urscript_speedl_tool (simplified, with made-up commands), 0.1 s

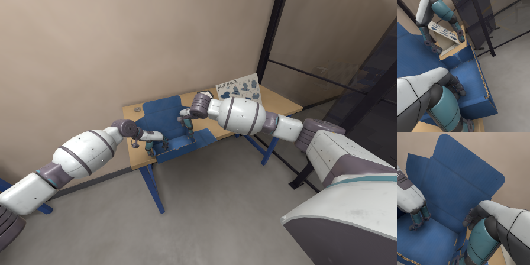R -66 536 630, -2 100 5, -44 -6 90, 81, tips 21 7 153, 29 108 155, 6 108 154. L -237 641 555, 0 100 0, -76 0 -65, 62, tips 22 -17 153, 30 -99 154, 5 -99 154. Base. Head -25 42. Camera 664, 0 67 74, 100 0 0

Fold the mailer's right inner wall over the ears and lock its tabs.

right: speedl(in_tool([-0.026, -0.005, -0.008, -0.10, -0.01, 0.09]), a=5)
right: rq_move(79)
right: set_thumb([-0.002, -0.020, 0.000])
right: set_index([0.000, 0.022, 0.001])
right: set_middle([0.000, 0.014, 0.000])
left: speedl(in_tool([0.000, 0.000, 0.000, 0.00, 0.00, 0.00]), a=5)
left: rq_move(118)
left: set_thumb([0.000, 0.000, 0.000])
left: set_index([0.000, 0.000, 0.000])
left: set_middle([0.000, 0.000, 0.000])
set_base([0.000, 0.000, 0.00])
set_head([0.00, 0.00])
